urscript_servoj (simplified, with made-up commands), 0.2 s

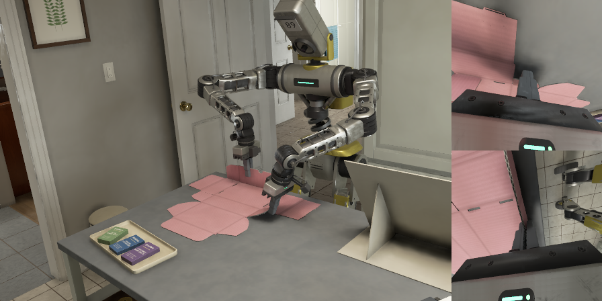R joints 92 29 -112 107 86 -68 -13, 393 -87 912, 0 2 -100, -100 -1 0, 3. L joints 75 29 -88 57 100 -69 -65, 568 164 891, 1 -33 -94, 100 2 0, 0. Torso joints 468. Base. Camera 1630 1032 1561, -67 -67 -31, -68 72 -9
right: servoj([1.5982, 0.5093, -1.9487, 1.8613, 1.4928, -1.1951, -0.2184])
right: rq_move(248)
left: servoj([1.3049, 0.5046, -1.5437, 0.9912, 1.7398, -1.2039, -1.1372])
left: rq_move(255)
set_torso([0.468])
set_base([0.000, 0.000, 0.0000])

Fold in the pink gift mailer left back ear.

right: servoj([1.5974, 0.4857, -1.9531, 1.8435, 1.4907, -1.2077, -0.2221])
right: rq_move(255)
left: servoj([1.3869, 0.4305, -1.5992, 1.0270, 1.6574, -1.2756, -0.9820])
left: rq_move(254)
set_base([0.000, 0.000, -0.0001])
